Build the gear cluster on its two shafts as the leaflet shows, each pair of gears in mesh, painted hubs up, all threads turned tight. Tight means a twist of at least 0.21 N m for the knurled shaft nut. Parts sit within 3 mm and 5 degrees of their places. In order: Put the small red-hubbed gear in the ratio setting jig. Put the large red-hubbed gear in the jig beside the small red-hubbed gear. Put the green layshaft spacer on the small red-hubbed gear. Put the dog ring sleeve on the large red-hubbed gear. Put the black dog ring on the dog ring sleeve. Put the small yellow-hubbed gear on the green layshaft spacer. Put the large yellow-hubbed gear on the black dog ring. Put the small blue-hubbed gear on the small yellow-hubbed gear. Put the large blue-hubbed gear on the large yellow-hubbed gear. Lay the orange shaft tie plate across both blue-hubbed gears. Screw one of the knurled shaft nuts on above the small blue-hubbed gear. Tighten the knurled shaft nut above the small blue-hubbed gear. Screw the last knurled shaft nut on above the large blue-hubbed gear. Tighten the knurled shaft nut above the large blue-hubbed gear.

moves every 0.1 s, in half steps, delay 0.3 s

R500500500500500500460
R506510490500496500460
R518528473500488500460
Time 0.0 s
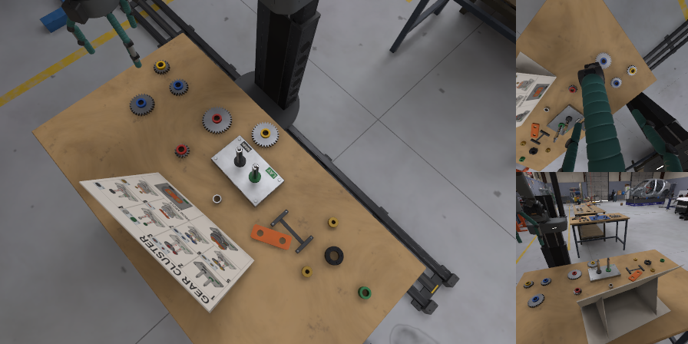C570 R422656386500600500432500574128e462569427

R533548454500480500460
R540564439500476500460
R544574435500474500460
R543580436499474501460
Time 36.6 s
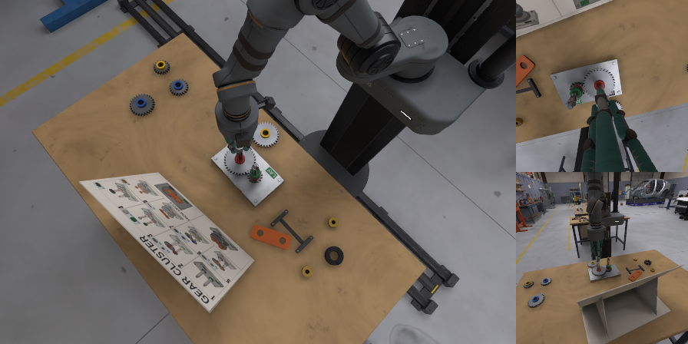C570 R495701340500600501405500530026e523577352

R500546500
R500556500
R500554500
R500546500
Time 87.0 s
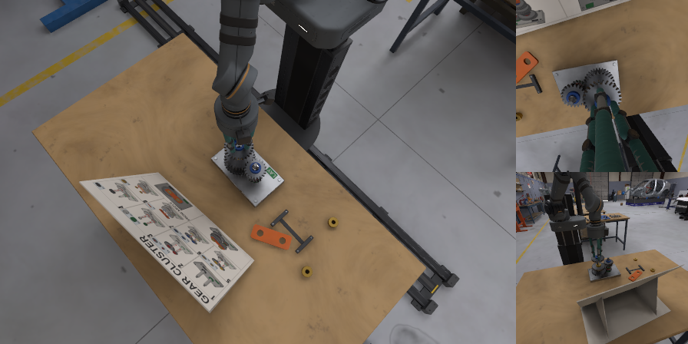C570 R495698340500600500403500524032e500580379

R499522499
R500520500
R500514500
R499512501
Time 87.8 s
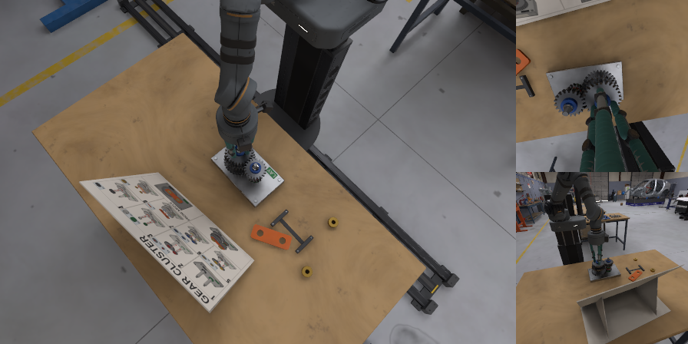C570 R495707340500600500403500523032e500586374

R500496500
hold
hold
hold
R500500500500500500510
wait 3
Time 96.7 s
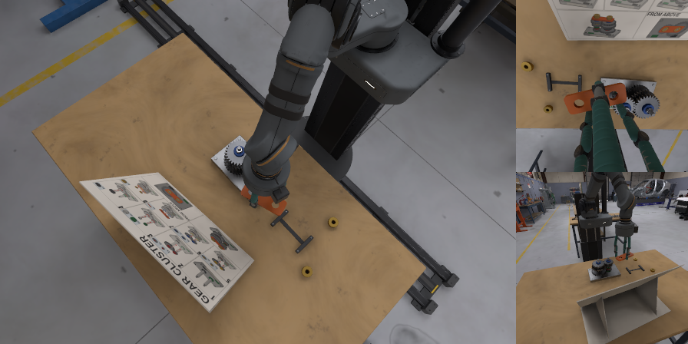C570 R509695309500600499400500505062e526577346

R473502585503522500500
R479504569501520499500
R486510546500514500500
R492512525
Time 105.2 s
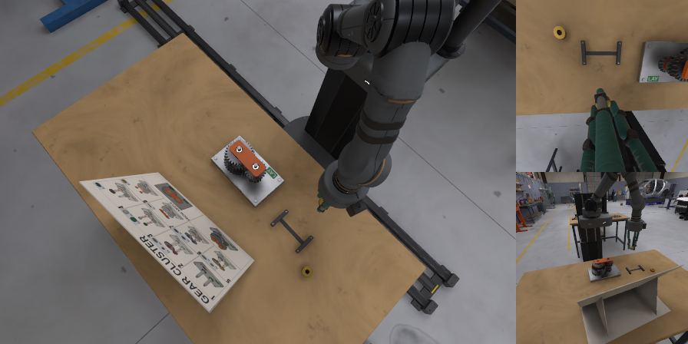C570 R550698301500600499400500506030e551575334

R410490554503492500500
R411494552501492501500
R412498551500492503500
R417500549501492501500
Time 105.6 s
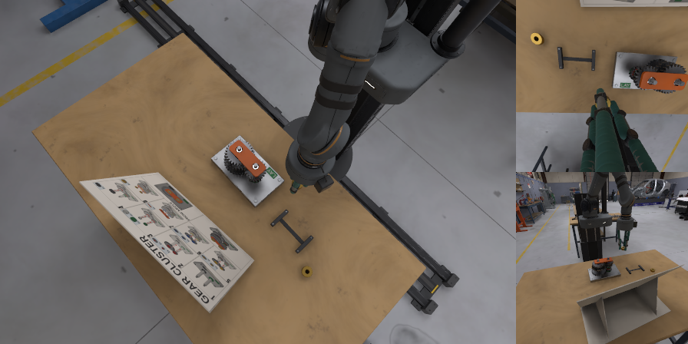C570 R530694313501600500400501500030e538572346

R427502543500494500500
R441504533500496500500
R462510522500496503500
R481512512
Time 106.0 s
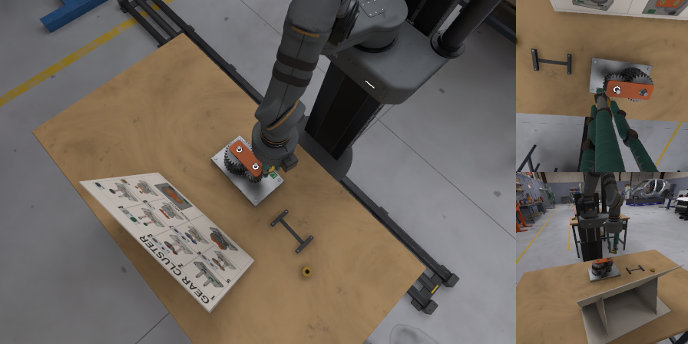C570 R512694324501600500400501494030e527572354

R493508505
hold
hold
hold
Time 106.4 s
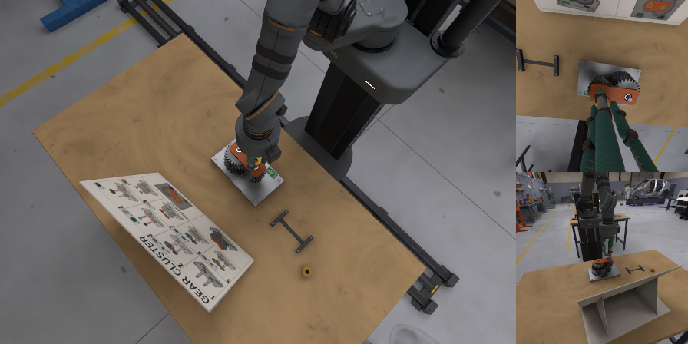C570 R507696327500600500400500492030e523573356

hold
R501502499
R501506499
R503508497
R503510497
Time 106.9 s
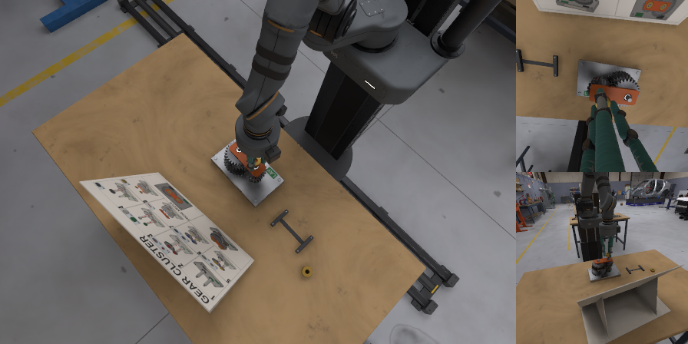C570 R507696327500600500400500492030e523573355

R501510499
R500510500
R500510500
R500510500
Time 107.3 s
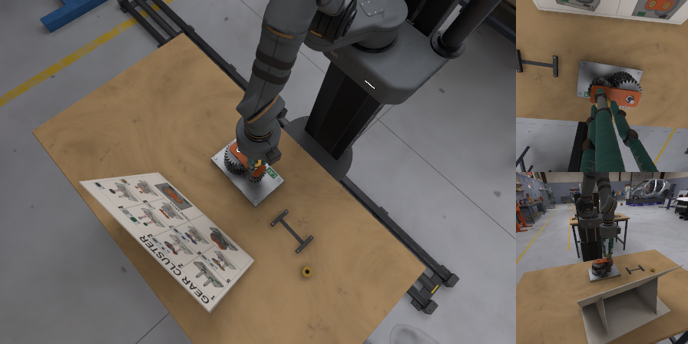C570 R507699326500600500400500492030e523575354

R500510500
R500510500
R500508500
R500500500
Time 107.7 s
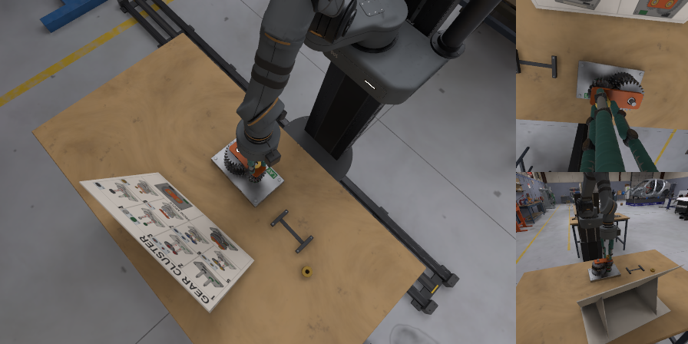C570 R507701326500600500400500493030e522576352

hold
hold
hold
hold
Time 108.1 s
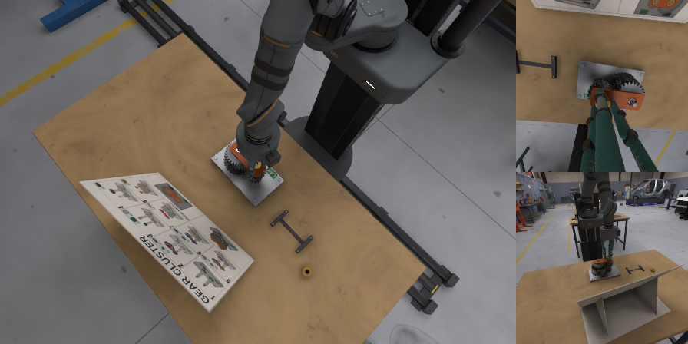C570 R507701326500600500400500493030e522576352

hold
R500500500500544500504
R500500500500590500500
R500500500500606500500
R500500500500606500500
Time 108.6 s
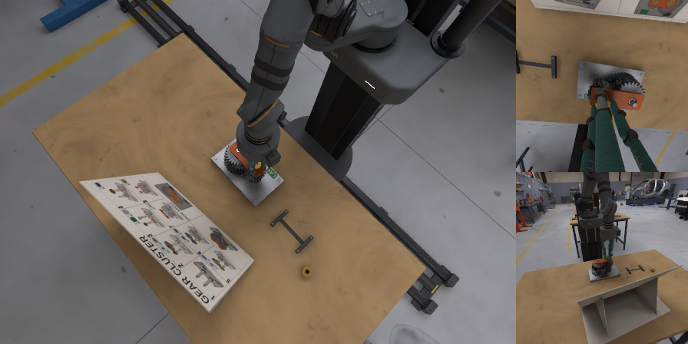C570 R507701326500600500400500506030e522576352

R500500500500606500500
R500500500500606500500
R500500500500606500500
R500500500500606500500
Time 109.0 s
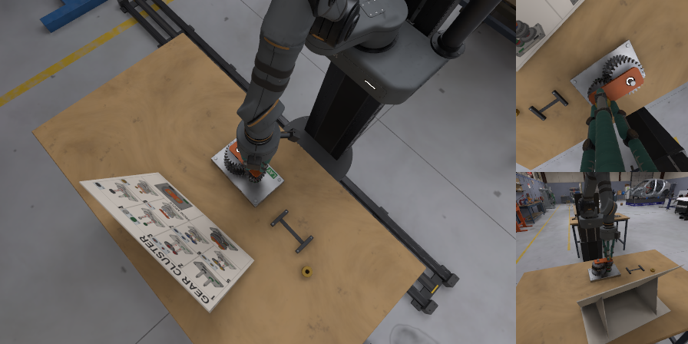C570 R507701326500600500436500577030e522576350

R500500500499606499500
R500500500500606500500
R500500500500606500500
R500500500500606500500
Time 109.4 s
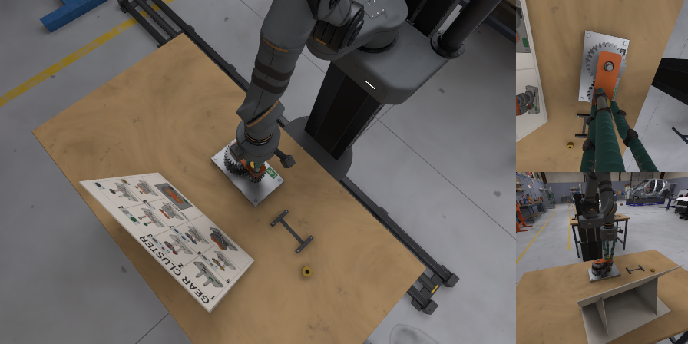C570 R507701326500600500511500599030e523575349

R500500500500606500500
R500500500500606500500
R500500500500606500500
R500500500500606500500
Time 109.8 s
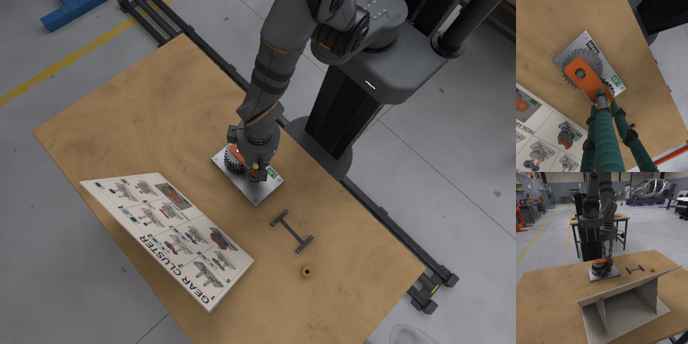C570 R507702326500600500580500560030e523575347

R500500500500606500500
R500500500500598500500
R500500500500560500500
R500500500500520500500
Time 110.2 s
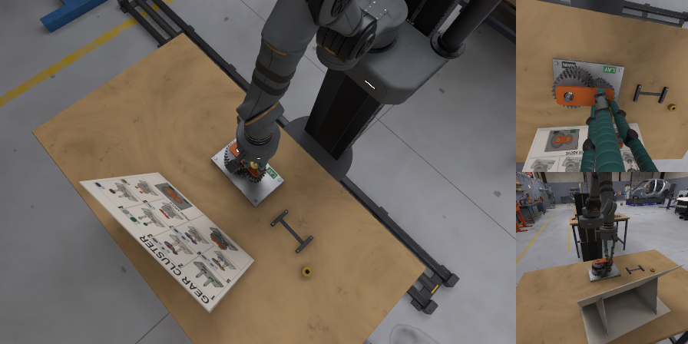C570 R507702326500600500599500483030e525575345

hold
R500500500500500500500
R500500500500502500510
R500500500500508500508
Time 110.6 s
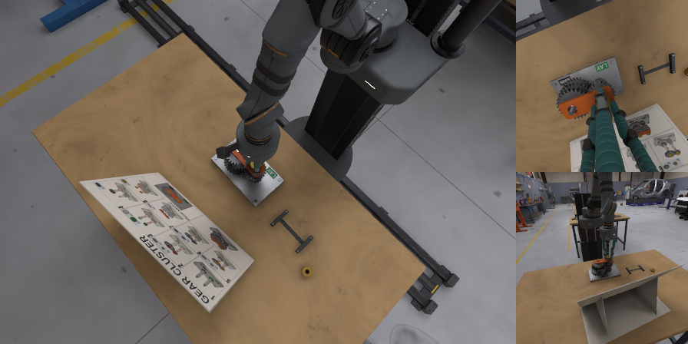C570 R507702326500600500590500457030e525575345

R500500500500504500500
R500500500500460500500
R500500500500414500500
R499500501500394500500
R499500501500392500500
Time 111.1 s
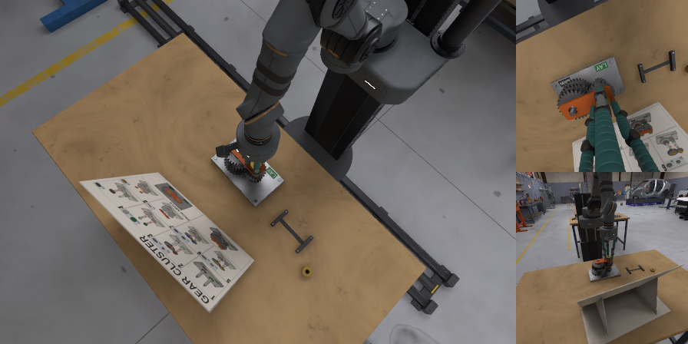C570 R507702326500600500591500459038e525575345

R500500500500390500500
R501500499499390499500
R500500500499392499500
R499500501500392500500
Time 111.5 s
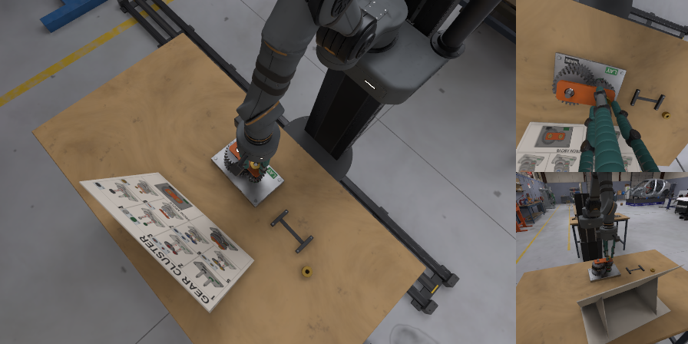C570 R507702326500600500593500536038e524575346

R500500500500390500500
R501500499500390500500
R500500500500392500500
R499500501501392499500
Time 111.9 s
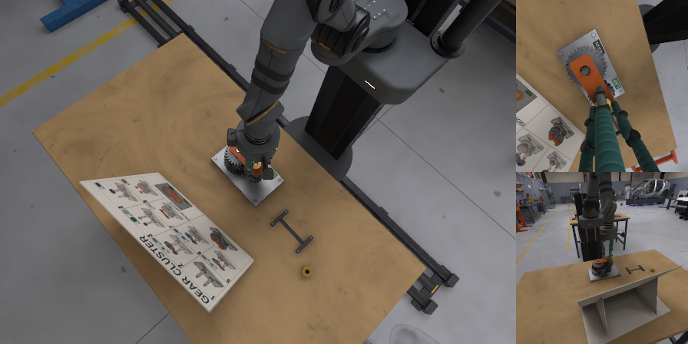C570 R507702326500600500535500594038e523575348

R500500500501392499500
R499500499499390499500
R500500500499390499500
R500500500500392500500
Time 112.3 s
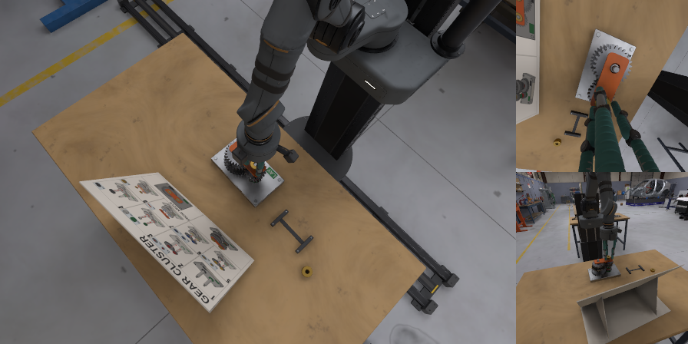C570 R507702326500600500454500589038e522575349

R500500500500392500500
R500500500500390500500
R500500500500390500500
R500500500500392500500
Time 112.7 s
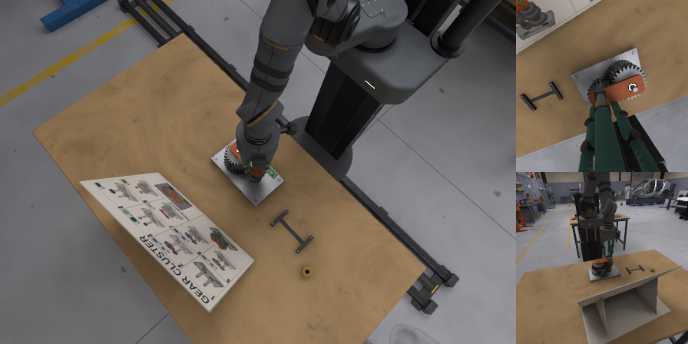C570 R507702326500600500403500526038e522576351

R500500500500392500500
R500500500500398500485
R500500500500430500500
R500500500500476500500
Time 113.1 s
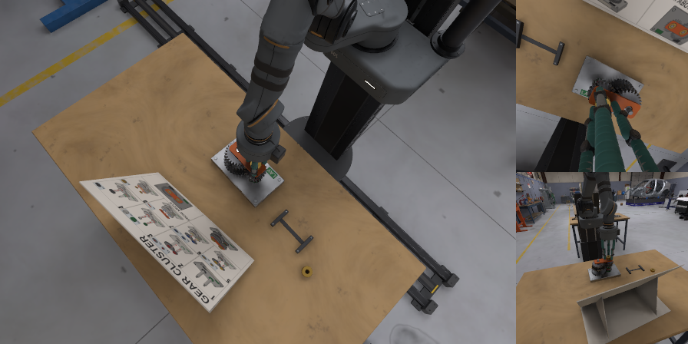C570 R507702326500600500416500445038e522577352

R500500500500536500500
R500500500500586500500
R500500500500608500500
R500500500500610500493
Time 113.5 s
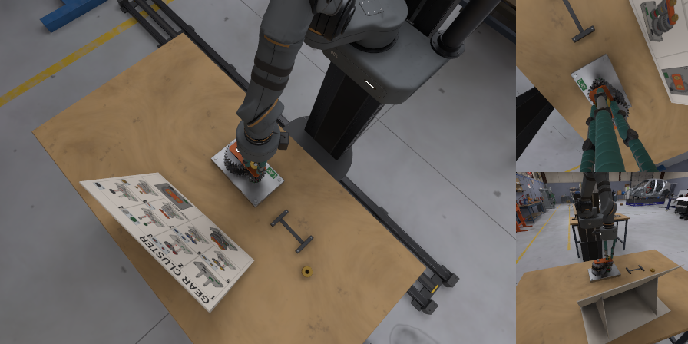C570 R507702326500600500442500419030e522577352

R500500500500610500500
R500500500500610500500e500500503
R500500500500608500500
R500500500499608499500
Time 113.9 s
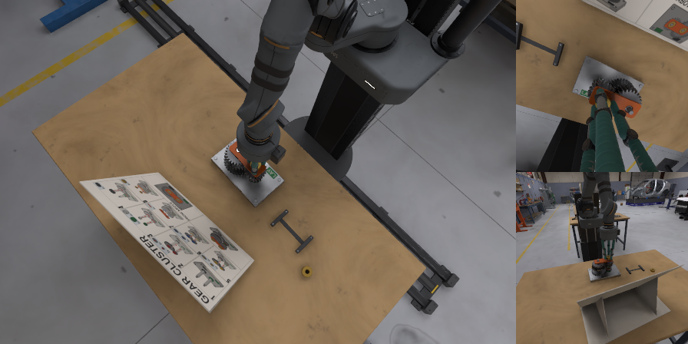C570 R507702326500600500401500485029e522576351

R500500500500610500500
R500500500500610500500
R500500500500610500500
R500500500500610500500
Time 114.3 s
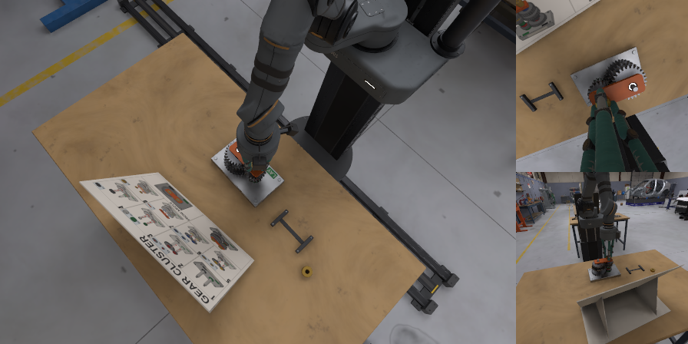C570 R507702326500600500423500564029e522576350

R500500500500608500500
R500500500500608500500
R500500500500610500500
R500500500500610500500
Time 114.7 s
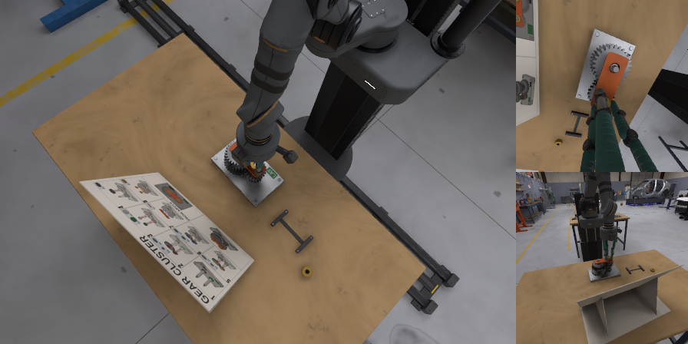C570 R507702326500600500496500600029e522575349

R500500500500608500500
R500500500500608500500
R500500500500610500500
R500500500500610500500
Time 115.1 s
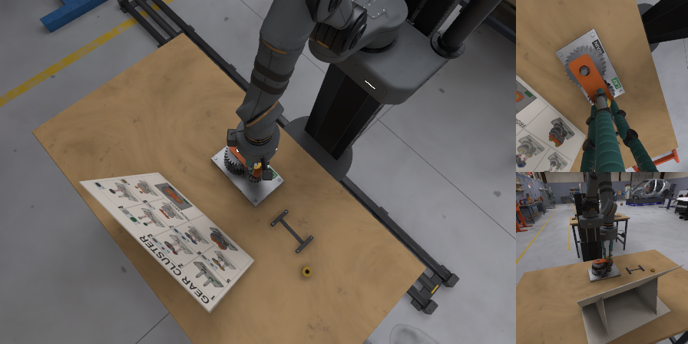C570 R507702326500600500571500570029e523575347

R500500500500610500500
R500500500500602500500
R500500500500562500500
R500500500500520500500
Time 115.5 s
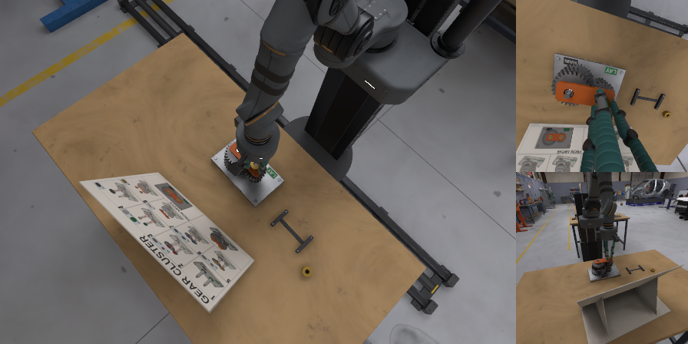C570 R507702326500600500600500494029e524575346

hold
hold
R500500500500506500510
R500500500500504500508
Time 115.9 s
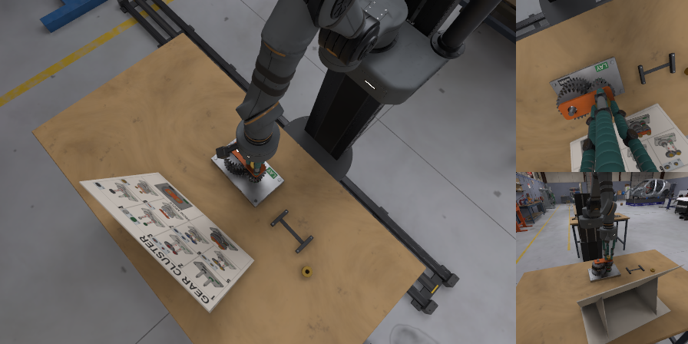C570 R507702326500600500590500457029e525575345

R500500500500462500500
R500500500500414500500
R499500501500394500500
R499500501500390500500
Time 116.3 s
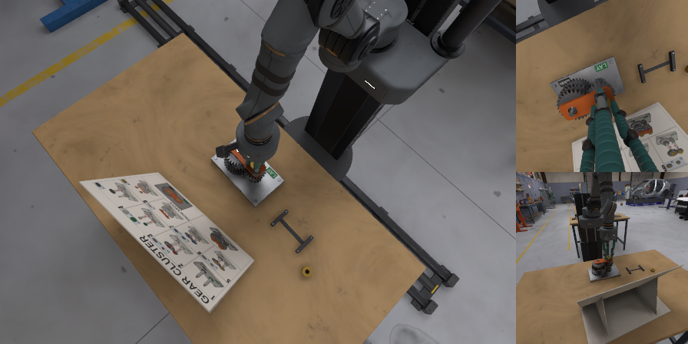C570 R507702326500600500591500459037e524575345

R500500500500390500500
R501500499500390500500
R501500499499392499500
R500500500499392499500
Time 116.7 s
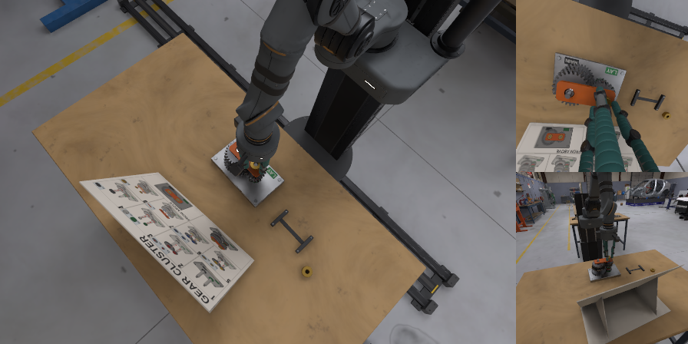C570 R507702326500600500593500536038e524575346

R499500501500390500500
R500500500500390500500
R500500500500392500500
R500500500500392500500
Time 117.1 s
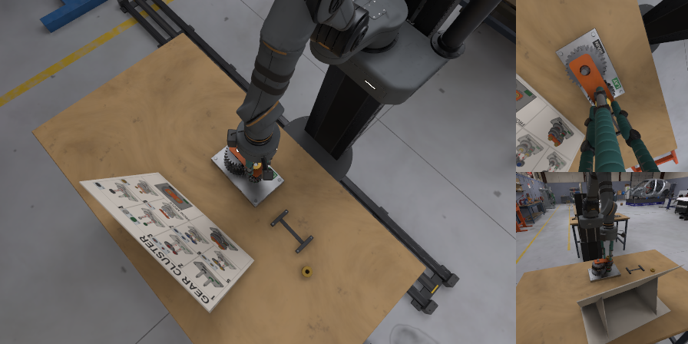C570 R507702326500600500535500594038e523575348

R500500500500392497500
R500500500500392497500
R500500500500390500500
R500500500500390500500
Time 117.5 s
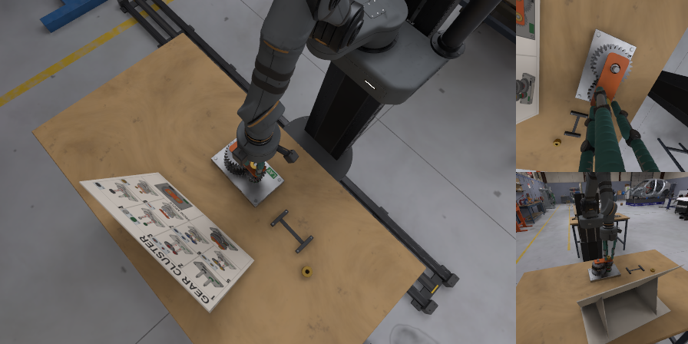C570 R507702326500600500454500589038e522576349

R500500500500390500500
R500500500500392500500
R500500500500392500500
R500500500500390500500
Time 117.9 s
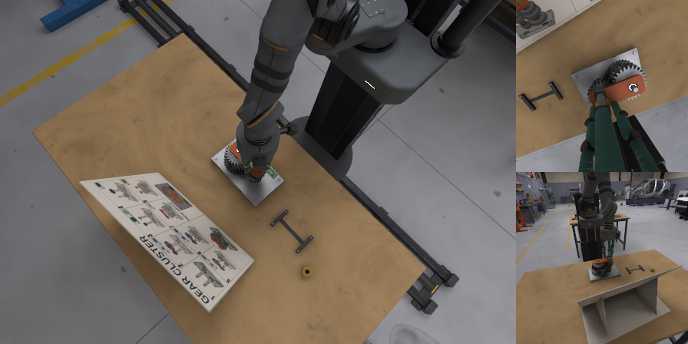C570 R507702326500600500403500525038e522576351

R500500500500390500500
R500500500500398500485
R500500500500432500500
R500500500501476499500
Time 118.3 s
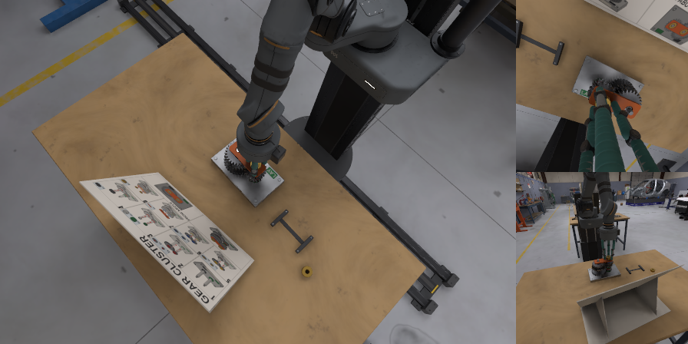C570 R507702326500600500417500445038e522577352

R500500500501536499500
R500500500500586500500
R500500500499608501500
R500500500500610500500
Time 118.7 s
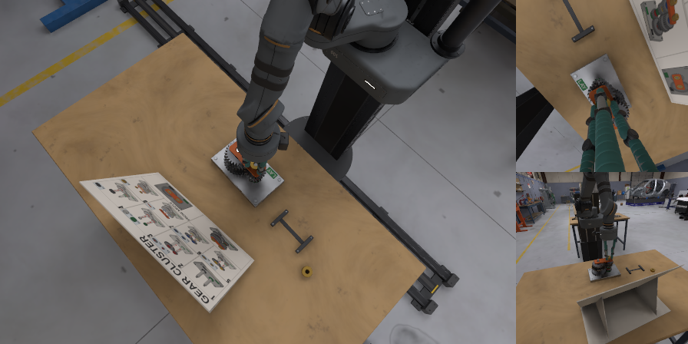C570 R507702326500600500442500419031e521577352

R500500500500610500500
R500500500500610500500
R500500500499610499500
R500500500500610500500
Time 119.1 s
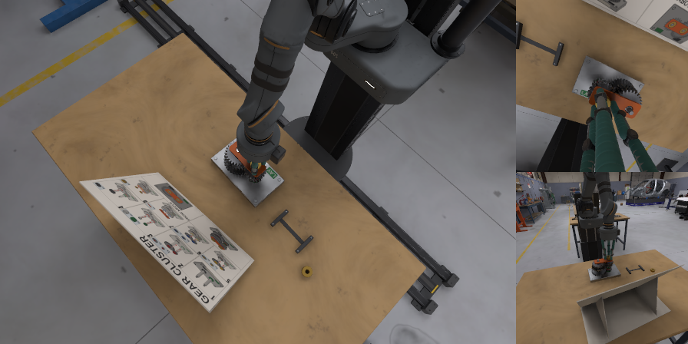C570 R507702326500600500401500485030e522576351

R500500500500608500500
R500500500500608500500
R500500500500610500500
R500500500500610500500
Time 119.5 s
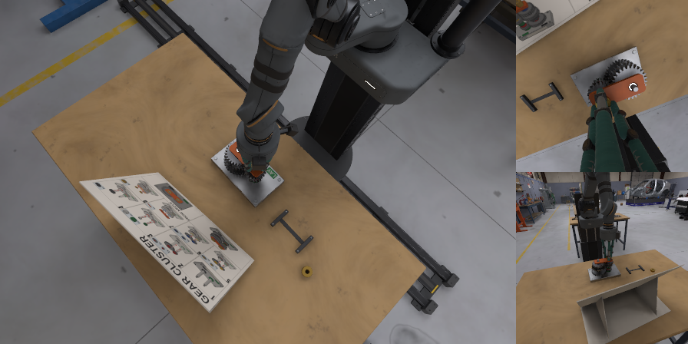C570 R507702326500600500423500564030e522576349

R500500500500610500500
R500500500500610500500
R500500500500608500500
R500500500500608500500
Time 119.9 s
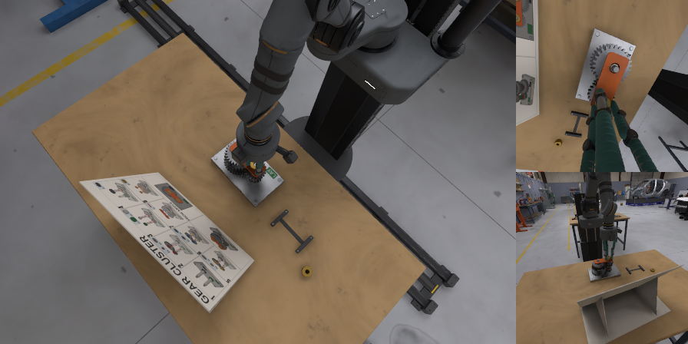C570 R507702326500600500496500600030e523575348

R500500500500610500500e500500500
R500500500500610500500
R500500500500608500500
R500500500500608500500
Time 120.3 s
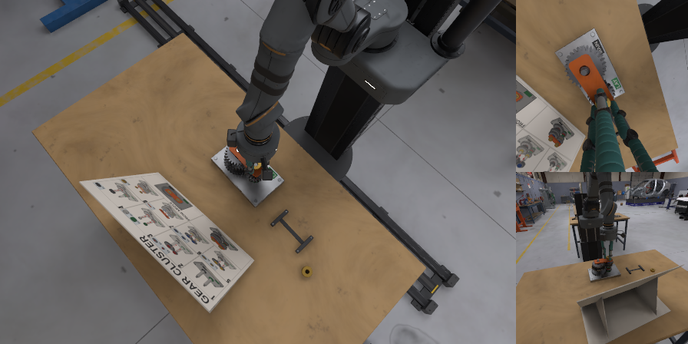C570 R507702326500600500571500570030e523575347

R500500500500610500500
R500500500500602500500
R500500500500562500500
R500500500500522500500
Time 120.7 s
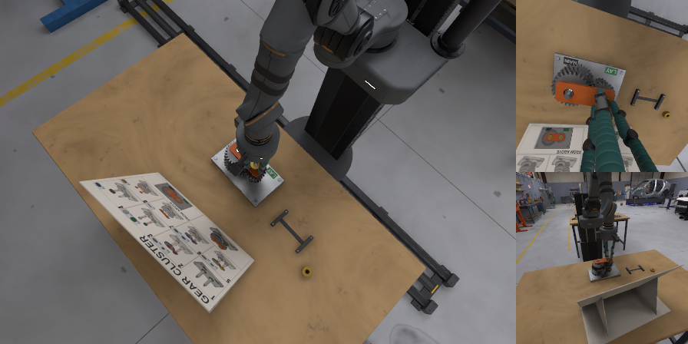C570 R507702326500600500600500494030e524575346

hold
hold
R500500500500504500510
R500500500500502500508
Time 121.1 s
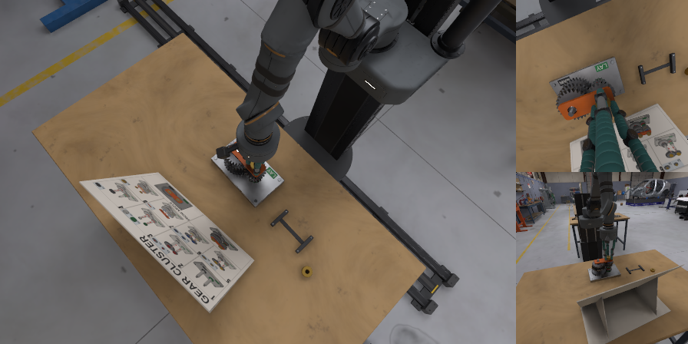C570 R507702326500600500590500456030e524575345

R500500500500462500500
R500500500500416500500
R499500501500394500500
R499500501500390500500
